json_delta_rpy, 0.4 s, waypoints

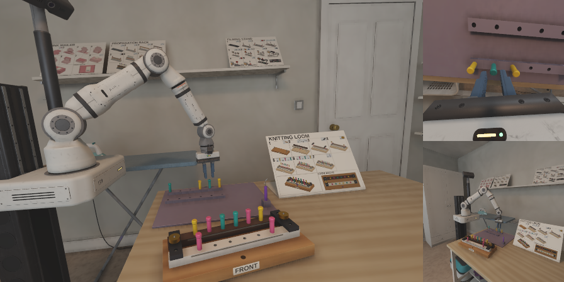R 551 238 89, 1 0 -100, -98 -22 -1, 25. Base. Camera 550 -695 406, 2 99 -15, 100 -3 -6

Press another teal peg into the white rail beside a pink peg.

{"arm": {"position": {"x": 0.8, "y": 0.6, "z": -33.3}}}
